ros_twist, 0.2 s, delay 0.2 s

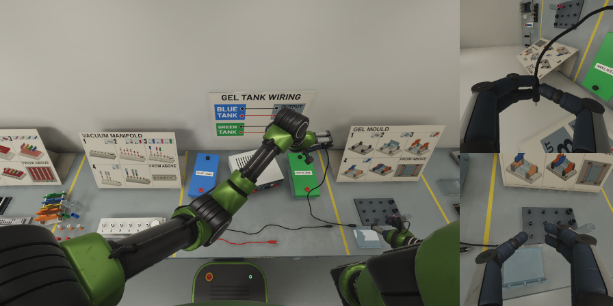R 325 -622 966, 70 -19 -69, -2 -97 24, 26, tips 0 -22 145, 12 21 147, -12 21 147. L 521 -338 1221, 15 -88 -44, 4 45 -89, 4, tips 0 11 128, 12 -9 130, -12 -10 131. Base. Head 0 57. Camera 103 -4 1828, 54 0 -84, 0 -100 0

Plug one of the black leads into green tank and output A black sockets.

right_twist: {linear: {x: 0.000, y: 0.000, z: 0.000}, angular: {x: 0.00, y: 0.00, z: 0.00}}
right_gripper: {position: 0.026}
right_thumb: {thumb_x: 0.000, thumb_y: 0.000, thumb_z: 0.000}
right_index: {index_x: 0.000, index_y: 0.000, index_z: 0.000}
right_middle: {middle_x: 0.000, middle_y: 0.000, middle_z: 0.000}
left_twist: {linear: {x: -0.004, y: -0.140, z: 0.102}, angular: {x: 0.01, y: -0.67, z: -0.19}}
left_gripper: {position: 0.000}
left_thumb: {thumb_x: 0.000, thumb_y: 0.000, thumb_z: 0.000}
left_index: {index_x: 0.000, index_y: 0.000, index_z: 0.000}
left_middle: {middle_x: 0.000, middle_y: 0.000, middle_z: 0.000}
cmd_vel: {linear: {x: 0.000, y: 0.000}, angular: {z: 0.00}}
head: {pan: 0.00, tilt: 0.00}
